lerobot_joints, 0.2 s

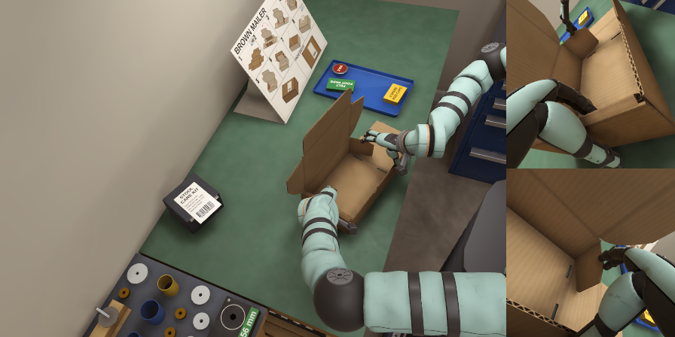R joints 50 40 -73 116 57 -122 143, 426 -134 60, 8 -7 -99, 93 -35 10, 81, tips 12 -27 93, 19 105 94, 3 104 97. L joints 75 45 -99 87 111 -21 -25, 480 74 37, 4 -6 -100, -32 95 -6, 57, tips 13 -1 106, 17 -63 105, 4 -78 105. Torso joints 337. Base. Camera 247 565 996, 41 -43 -81, -83 -54 -13
{"right_j1.pos": 49.9, "right_j2.pos": 40.2, "right_j3.pos": -72.8, "right_j4.pos": 115.9, "right_j5.pos": 56.7, "right_j6.pos": -122.3, "right_j7.pos": 143.0, "right_grip.pos": 100, "right_thumb_x.pos": 12.2, "right_thumb_y.pos": -27.4, "right_thumb_z.pos": 93.4, "right_index_x.pos": 18.7, "right_index_y.pos": 105.4, "right_index_z.pos": 94.2, "right_middle_x.pos": 2.8, "right_middle_y.pos": 103.8, "right_middle_z.pos": 96.5, "left_j1.pos": 74.5, "left_j2.pos": 45.1, "left_j3.pos": -99.4, "left_j4.pos": 87.3, "left_j5.pos": 110.9, "left_j6.pos": -20.7, "left_j7.pos": -25.4, "left_grip.pos": 70, "left_thumb_x.pos": 12.5, "left_thumb_y.pos": -1.4, "left_thumb_z.pos": 106.1, "left_index_x.pos": 17.3, "left_index_y.pos": -63.2, "left_index_z.pos": 105.2, "left_middle_x.pos": 3.6, "left_middle_y.pos": -77.9, "left_middle_z.pos": 105.5, "t1.pos": 336.8, "forward.pos": 0.0, "left.pos": 0.0, "turn_left.pos": 0.0}

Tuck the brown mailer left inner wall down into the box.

{"right_j1.pos": 49.9, "right_j2.pos": 40.2, "right_j3.pos": -72.8, "right_j4.pos": 115.5, "right_j5.pos": 56.9, "right_j6.pos": -121.7, "right_j7.pos": 142.7, "right_grip.pos": 100, "right_thumb_x.pos": 12.6, "right_thumb_y.pos": -27.4, "right_thumb_z.pos": 93.5, "right_index_x.pos": 18.0, "right_index_y.pos": 101.8, "right_index_z.pos": 96.2, "right_middle_x.pos": 3.5, "right_middle_y.pos": 103.6, "right_middle_z.pos": 96.6, "left_j1.pos": 73.0, "left_j2.pos": 45.4, "left_j3.pos": -97.4, "left_j4.pos": 87.8, "left_j5.pos": 108.1, "left_j6.pos": -21.7, "left_j7.pos": -32.5, "left_grip.pos": 66, "left_thumb_x.pos": 12.5, "left_thumb_y.pos": -3.3, "left_thumb_z.pos": 106.1, "left_index_x.pos": 17.3, "left_index_y.pos": -60.7, "left_index_z.pos": 105.2, "left_middle_x.pos": 3.6, "left_middle_y.pos": -76.0, "left_middle_z.pos": 105.5, "t1.pos": 336.7, "forward.pos": 0.0, "left.pos": 0.1, "turn_left.pos": 0.0}
